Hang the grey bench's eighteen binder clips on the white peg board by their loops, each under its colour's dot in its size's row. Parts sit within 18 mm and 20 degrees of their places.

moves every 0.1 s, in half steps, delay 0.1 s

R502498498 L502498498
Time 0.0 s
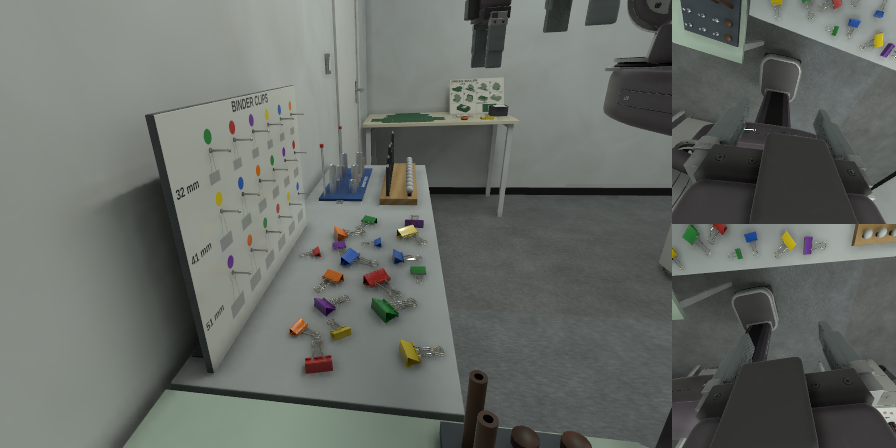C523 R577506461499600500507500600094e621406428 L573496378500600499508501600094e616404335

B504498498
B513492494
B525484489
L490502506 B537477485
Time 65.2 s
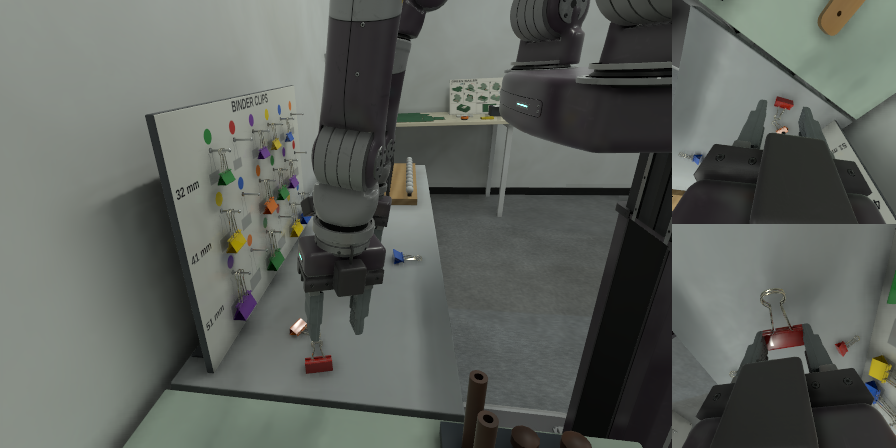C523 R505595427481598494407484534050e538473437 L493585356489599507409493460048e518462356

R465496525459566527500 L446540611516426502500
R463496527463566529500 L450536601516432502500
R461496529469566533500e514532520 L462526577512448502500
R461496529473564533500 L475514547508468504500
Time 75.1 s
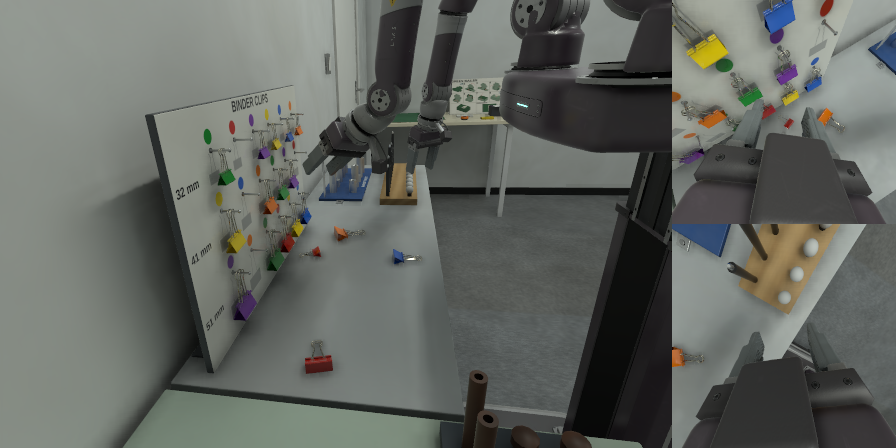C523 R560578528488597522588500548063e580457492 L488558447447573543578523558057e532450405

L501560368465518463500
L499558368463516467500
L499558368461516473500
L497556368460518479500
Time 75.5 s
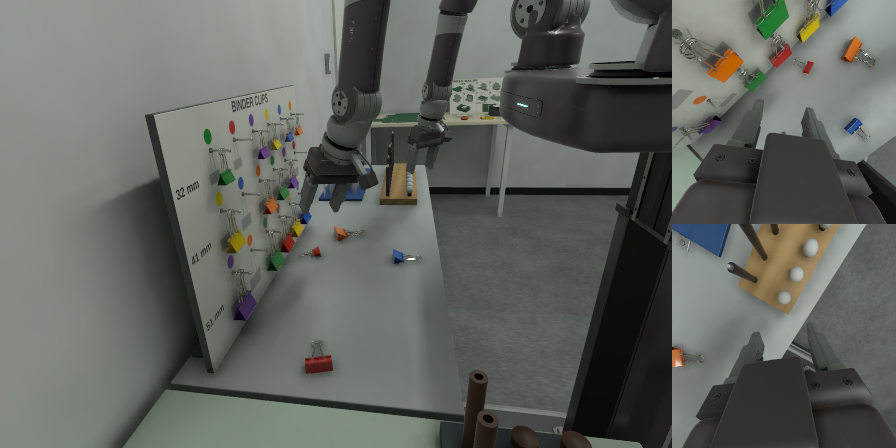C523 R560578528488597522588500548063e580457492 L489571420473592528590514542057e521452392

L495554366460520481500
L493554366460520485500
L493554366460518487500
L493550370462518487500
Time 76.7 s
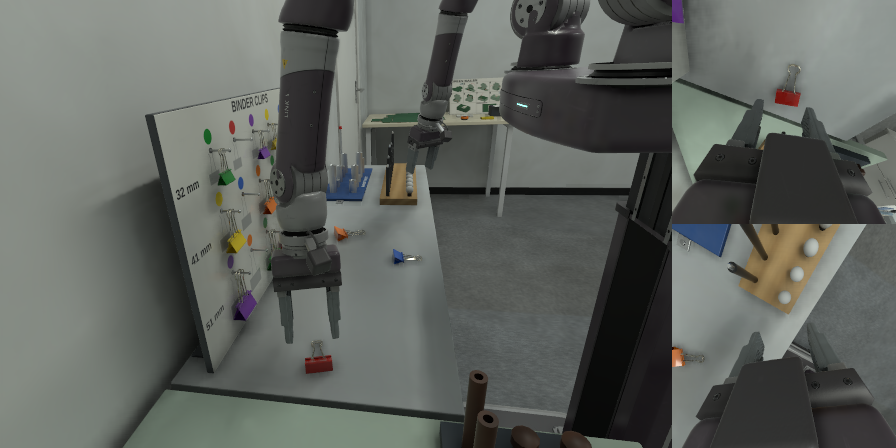C523 R560578528487597522588500548063e581458490 L487595363502598480600500509057e506472371

hold
hold
L502500498
L502502498
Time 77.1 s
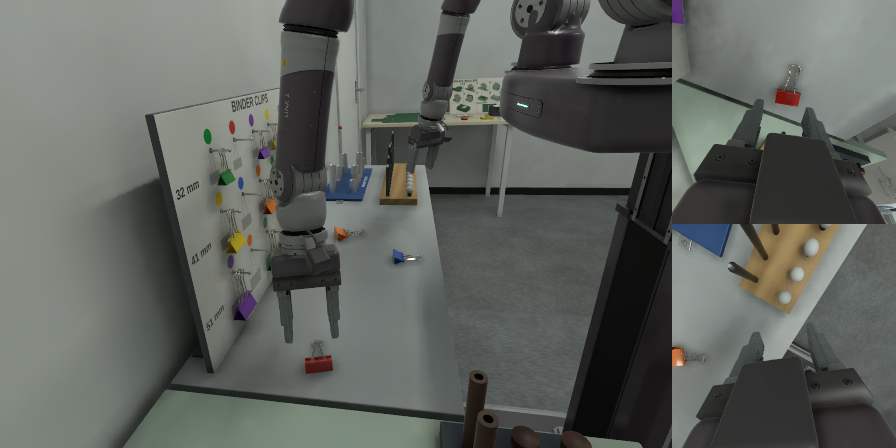C523 R560578528487597522588500548063e581458490 L487595363502598479600500509057e506472371

L506516496
L508532492
L508544490
L506548490
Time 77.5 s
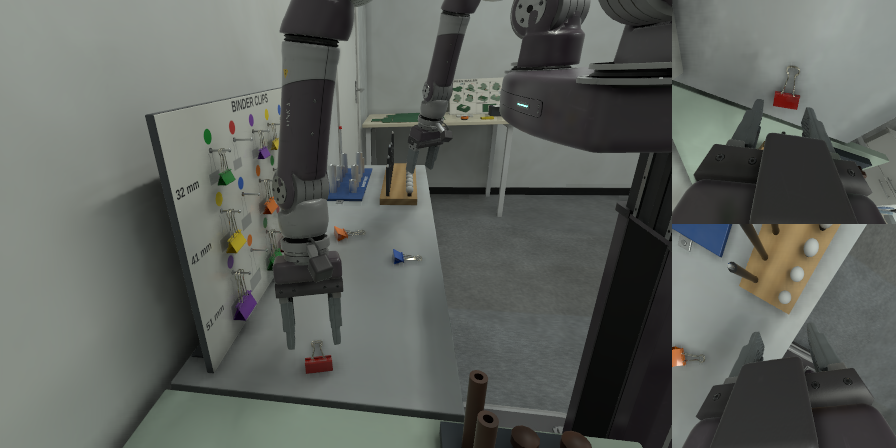C523 R560578528487597522588500548063e581458490 L488600362502598479600500509057e505478371

L504538492
L502522494500500502460
L502510496500500502460
L502502498500500500460
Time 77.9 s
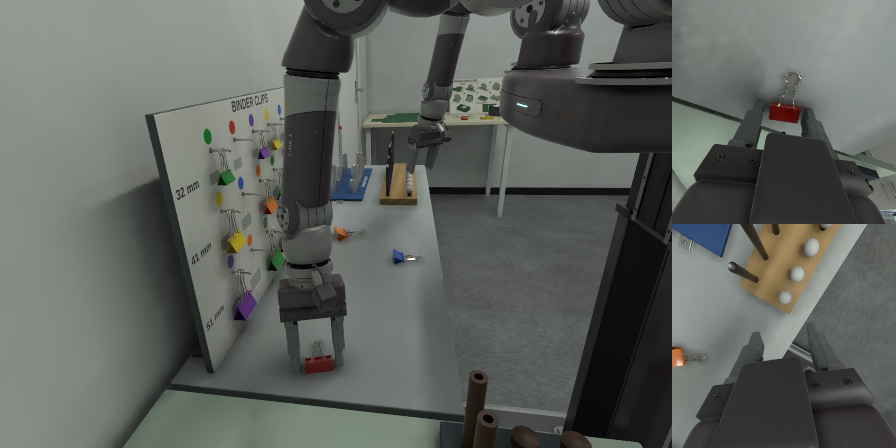C523 R560578528487597522588500548063e581458490 L488607361502598479600500509041e505483370

hold
L502498498
L502484498
L502464502
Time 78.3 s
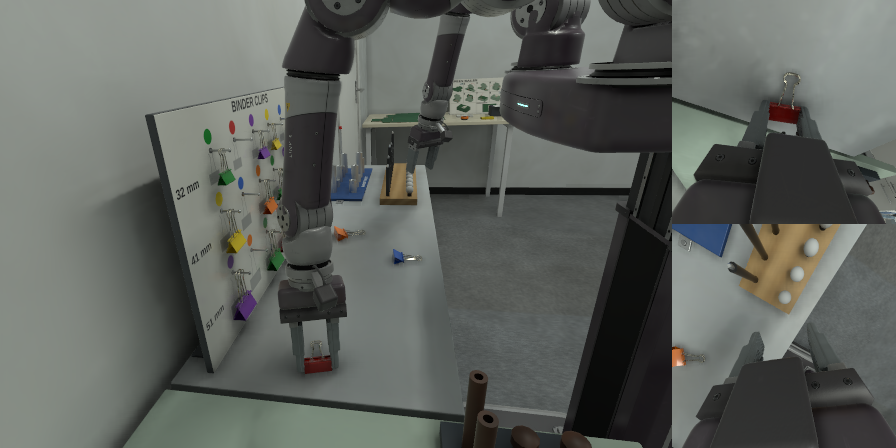C523 R560578528487597522588500548063e581458490 L488607361502598479600500509041e505482370

L504442516502498502500
L507434538506494504500
L508442574512488506500
L510456606518484510500
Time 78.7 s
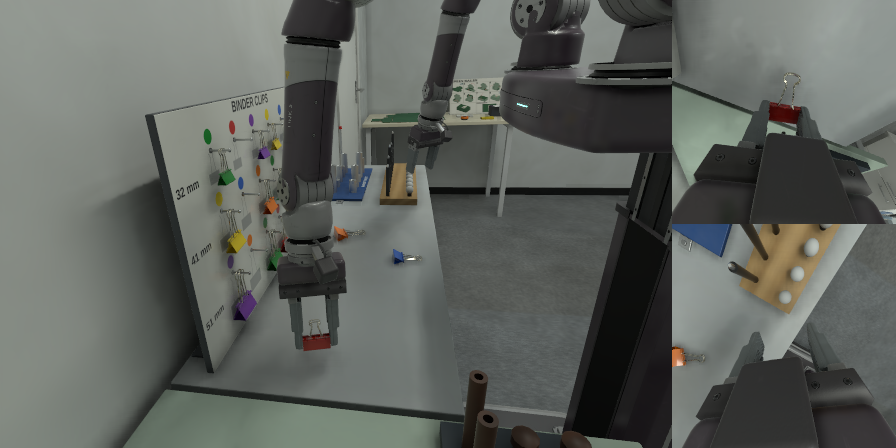C523 R560578528487597523588500548063e581458490 L489595367500598482599502512041e507470375

L509466628528482515500
L511470636534482517500
L511470640540478519500
R502498498 L511470642546476523500
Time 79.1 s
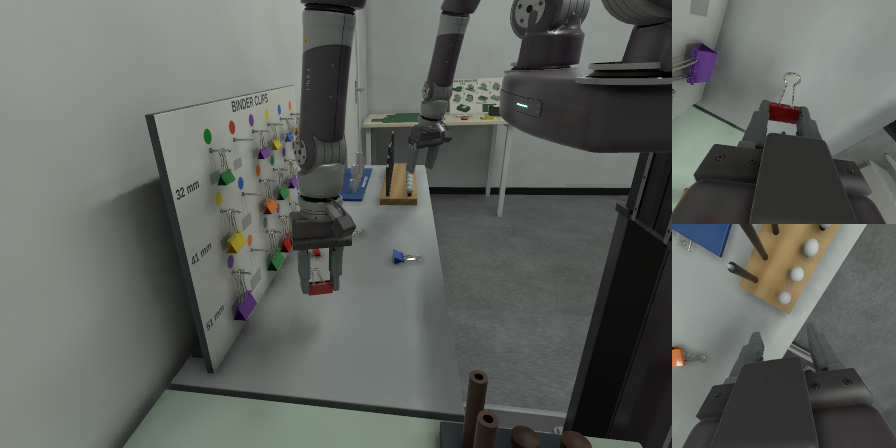C523 R560578528487597522588500548063e581458490 L489588394490600501596509527041e513462388

L513468640545472527500
L509466640543470531500
L505464640541466535500
L501462638537462539500
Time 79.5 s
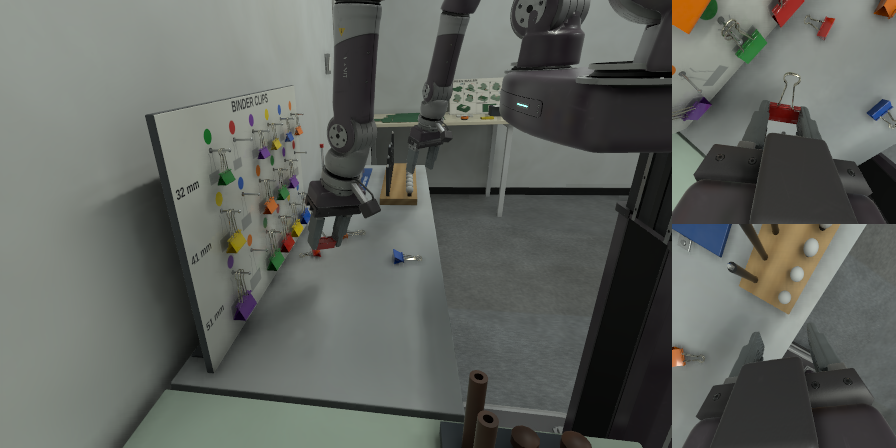C523 R560578528487597522588500548063e581458490 L491582424468591526585516550041e523461403

L499458636535458545500
L499458632535456549500
L501458630537456549500
L503456628539454547500
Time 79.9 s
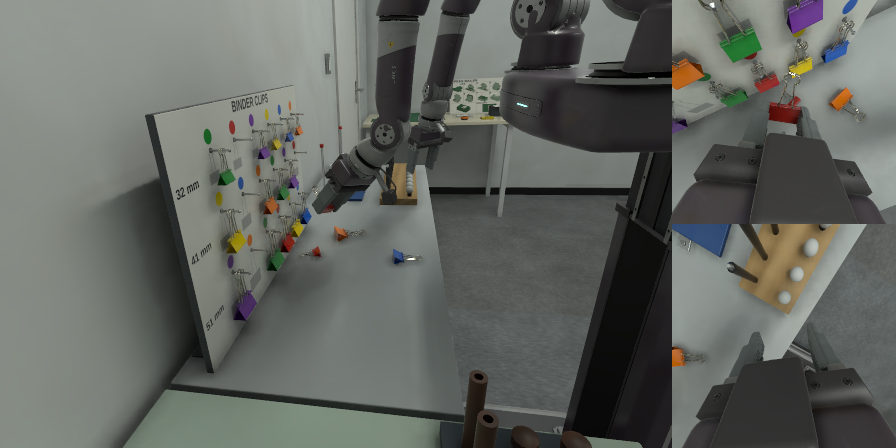C523 R561578528487597522588500548063e581458490 L490574453433567531559523578041e542469423

L501456626543456543500
L497462618545460537500
L490472598539470527500
L485482568530480517500
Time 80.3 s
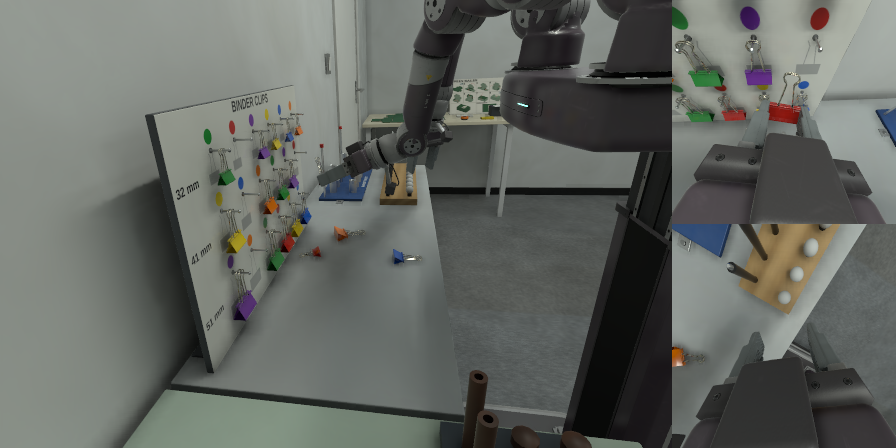C523 R561578528487597522588500548063e581458490 L489566479409536521526509596041e556488433

L483490536518490508500
L488496512
L494498502
L498498498500498500500
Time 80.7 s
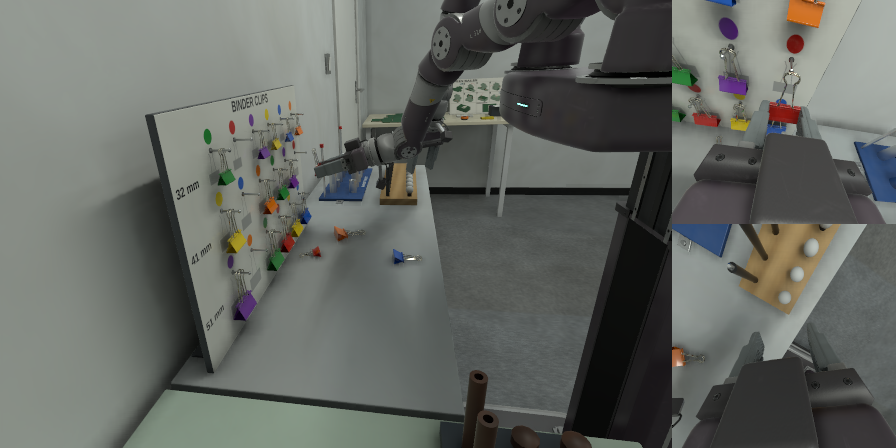C523 R560578528487597522587500548063e581458490 L486564486406529519520500598041e557496432

hold
L502498498
hold
hold
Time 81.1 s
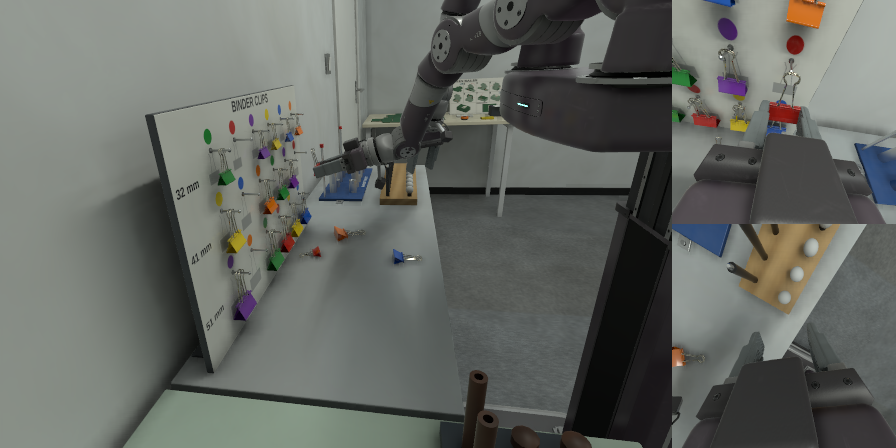C523 R560578528487597522588500548063e581458490 L485564487406529518518500598041e557496432

hold
L496498498
L490500500
L480500502
L474498501
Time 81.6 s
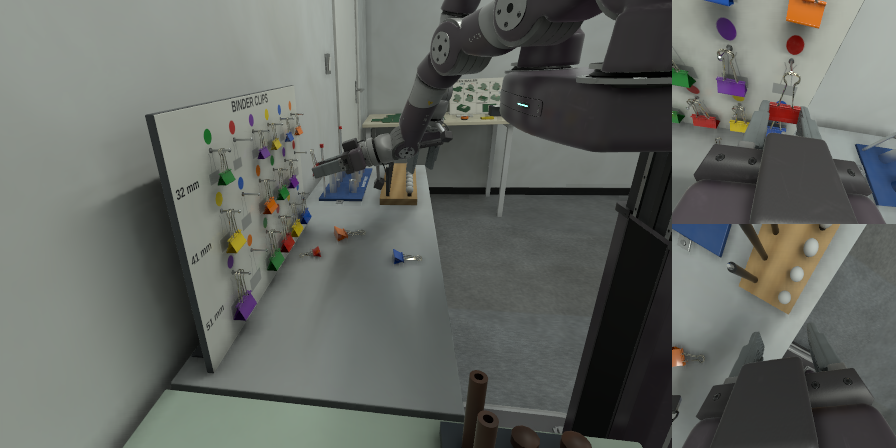C523 R560578528487597522588500548063e581458490 L483565487406530517518500598041e556499431

L474496501
L480496502
L486502502
L490504500500502502512
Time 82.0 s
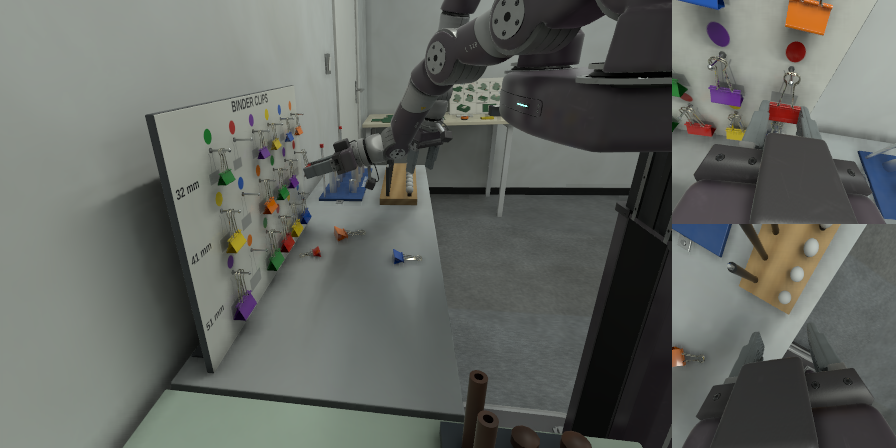C523 R560578528487597522588500548063e581458490 L478565488406530517518500598041e554503430

L494502498
hold
hold
L506498496
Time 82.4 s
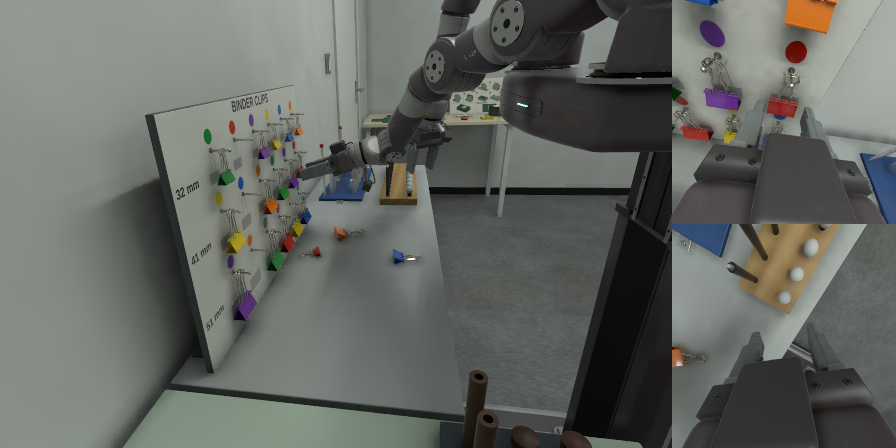C523 R560578528487597522588500548063e581458490 L477566488406529518519500598053e553504429

L520496494500502500500
L536494493500504500500
L552494487494510500500
L561500477482518500504
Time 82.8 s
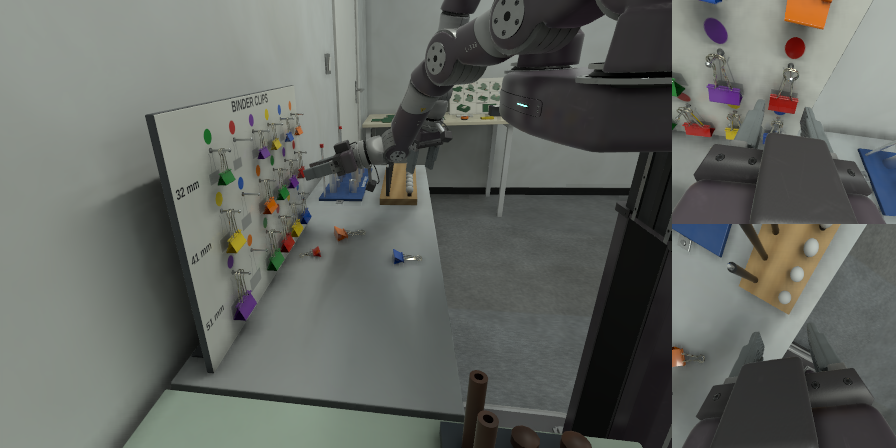C523 R560578528487597522588500548063e581458490 L482565487407529520522501598053e555497431

L559508473468528499500
L549518469458540497500
L543524469454554493500
L543528469454566489500
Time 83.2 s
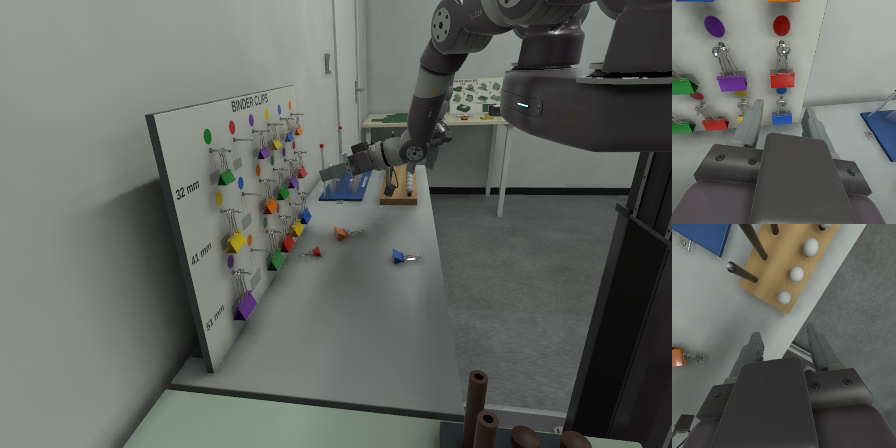C523 R561578528487597522588500548063e581458490 L494568482414537535545523586057e555483432

L547530467456570485500
L549532465458572481500
L551532463460574481500
L551532461460576483500
